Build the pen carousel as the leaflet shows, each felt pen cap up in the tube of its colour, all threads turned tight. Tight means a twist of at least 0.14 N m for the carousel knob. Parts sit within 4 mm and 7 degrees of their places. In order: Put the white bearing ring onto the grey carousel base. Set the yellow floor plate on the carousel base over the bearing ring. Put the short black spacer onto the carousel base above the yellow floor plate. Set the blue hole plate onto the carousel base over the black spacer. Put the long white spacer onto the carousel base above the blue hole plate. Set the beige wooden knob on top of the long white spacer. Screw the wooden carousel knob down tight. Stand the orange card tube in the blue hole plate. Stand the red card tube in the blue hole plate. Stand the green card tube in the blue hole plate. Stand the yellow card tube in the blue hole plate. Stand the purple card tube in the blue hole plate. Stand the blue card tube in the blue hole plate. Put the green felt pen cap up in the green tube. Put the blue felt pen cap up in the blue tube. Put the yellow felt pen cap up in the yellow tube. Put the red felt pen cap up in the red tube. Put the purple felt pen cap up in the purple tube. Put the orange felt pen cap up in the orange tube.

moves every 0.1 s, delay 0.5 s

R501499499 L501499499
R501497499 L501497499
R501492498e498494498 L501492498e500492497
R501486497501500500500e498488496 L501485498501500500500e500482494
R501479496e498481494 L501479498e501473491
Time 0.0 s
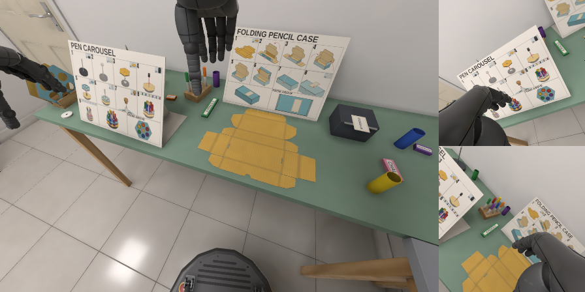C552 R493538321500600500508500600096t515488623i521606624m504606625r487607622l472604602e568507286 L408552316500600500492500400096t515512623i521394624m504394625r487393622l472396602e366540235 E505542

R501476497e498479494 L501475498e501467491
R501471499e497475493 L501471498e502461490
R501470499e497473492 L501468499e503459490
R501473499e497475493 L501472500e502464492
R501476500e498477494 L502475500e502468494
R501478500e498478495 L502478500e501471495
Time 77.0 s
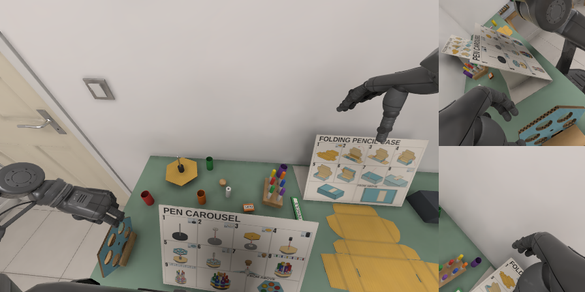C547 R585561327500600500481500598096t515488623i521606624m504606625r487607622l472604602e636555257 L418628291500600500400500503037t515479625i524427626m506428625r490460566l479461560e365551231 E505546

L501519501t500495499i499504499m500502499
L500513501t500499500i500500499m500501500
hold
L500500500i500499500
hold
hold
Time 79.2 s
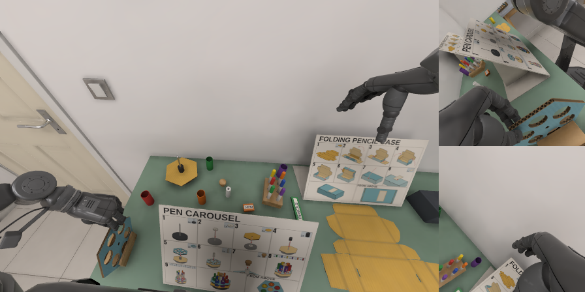C547 R585561327500600500481500598096t515488623i521606624m504606625r487607622l472604602e636555257 L418637291500600500400500503005t515464625i524445626m507444626r490460566l479461560e365552234 E505546

L500493500r500500497l500500498
L500483500r500500497l500500498
L501472501
L501466501
L502463503501502502500r500499498l500499498
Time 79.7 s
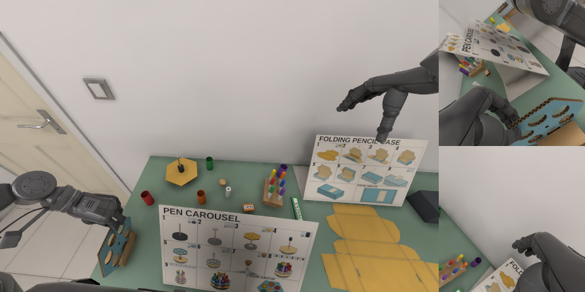C547 R585561327500600500481500598096t515488623i521606624m504606625r487607622l472604602e636555257 L418637291500600500400500503002t515461625i523444625m506444626r490460561l479461555e365552234 E505546

L504463507504507505500
L508468513508513510500
L512476519512520514500t501482493r499499499l500499499
L514484523514524518500
L515488525515525519500
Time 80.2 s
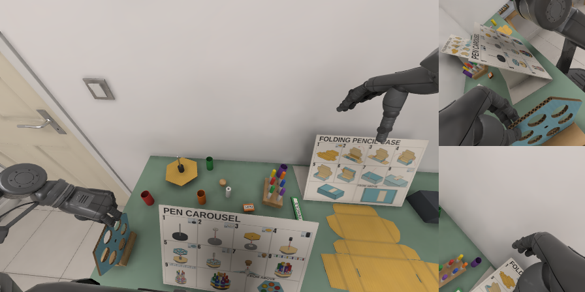C547 R585561327500600500481500598096t515488623i521606624m504606625r487607622l472604602e636555257 L418626291500600500400500503002t515461625i523444625m505445626r491460558l479460553e366550229 E505546

L515492526516525518500r500498500
L515495526517525517500
L516499526518526516500
L517502526519526515500
L518505526520525514500
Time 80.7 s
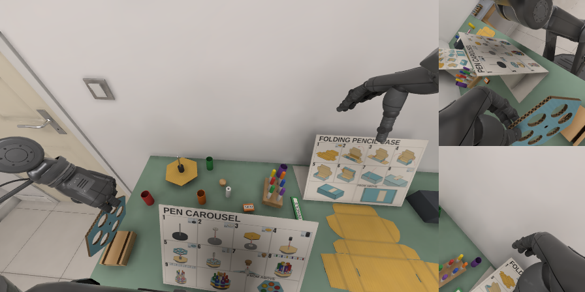C547 R585561327500600500481500598096t515488623i521606624m504606625r487607622l472604602e636555257 L422613300481596520408476529002t515461625i523444625m505445626r490459556l478459551e365554241 E505546

L518507526521525513500e508508526
L519509527522525512500e507506522
L520510528523526512500e508509520
L521514527522525510500
L522518527523525509500
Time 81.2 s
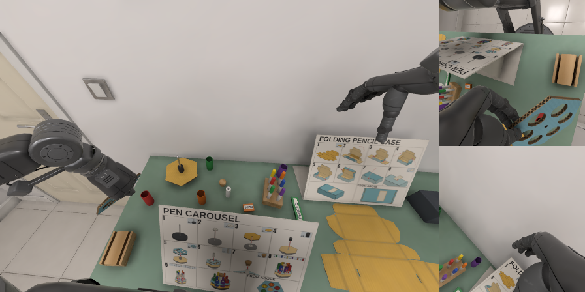C547 R585561327500600500481500598096t515488623i521606624m504606625r487607622l472604602e636555256 L429612314473577557438441551002t515461625i523444625m505445626r490457556l478459551e367560259 E505546

L523522526524525508500
L525525526525525508500
L524527525524524507500
L523527523523523506500
L519527519519519505500
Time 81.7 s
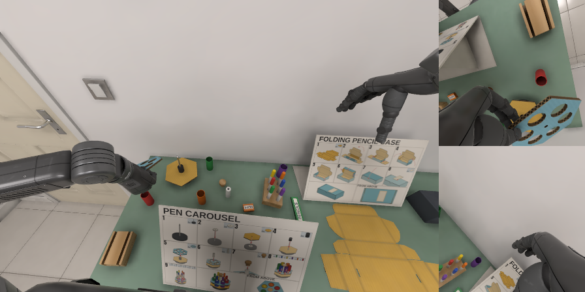C547 R585561327500600500481500598096t515488623i521606624m504606625r487607622l472604602e636555256 L440616329492546588473414542002t515461625i523444625m505445626r490457556l478459551e371565269 E505546

L513526512514513504500
L507521507508508502500
L502511502
Lt500483493i499509496m500510495
hold
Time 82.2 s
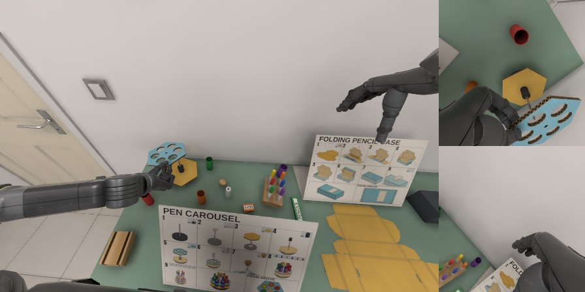C547 R585561327500600500481500598096t515488623i521606624m504606625r487607622l472604602e636555256 L453627342527509596496401510002t515461625i523444625m505445626r490457556l478459551e374576273 E505546

hold
hold
hold
L499500500
hold
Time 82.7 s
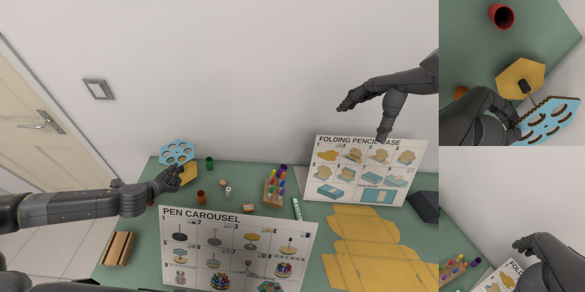C547 R585561327500600500481500598096t515488623i521606624m504606625r487607622l472604602e636555256 L456633345536500593500400500002t515461625i523444625m505445626r490457556l478459551e376580273 E505546

hold
L499499499
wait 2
L499501500501500501500
L499503500501501502500
L499504500501501502500
L499504500501501502500
L499505500
L499506499
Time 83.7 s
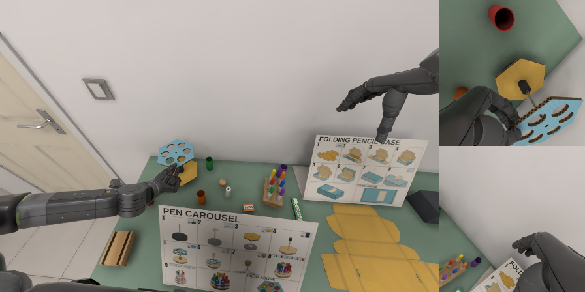C547 R585561327500600500481500598096t515488623i521606624m504606625r487607622l472604602e636555256 L456633344536500593500400500002t515462625i523445625m505445625r490457556l478459551e376580273 E505546

L500506499
L500506499
L500506499
L500506498
L500505498
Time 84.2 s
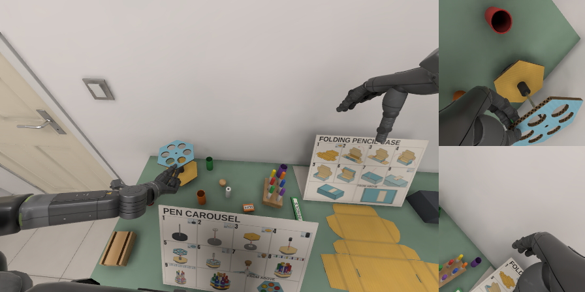C547 R585561327500600500481500598096t515488623i521606624m504606625r487607622l472604602e636555256 L455636345537500593503400499002t515462625i523445625m505445625r490457556l478459551e376581273 E505546

L500505499
L499504500
L499504500
hold
L500501501
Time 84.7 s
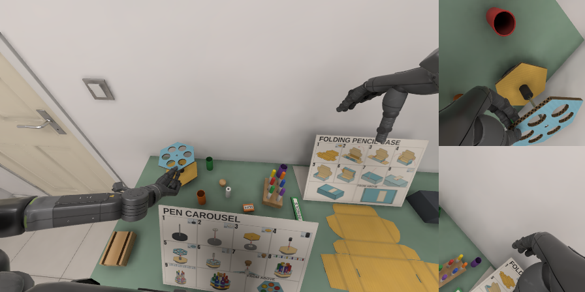C547 R585561327500600500481500598096t515488623i521606624m504606625r487607622l472604602e636555256 L456639344537500593503400499002t515462625i523445625m505445626r490457556l478459551e377583273 E505546

L500501502
hold
hold
hold
Lt501487496i499506498m500508496
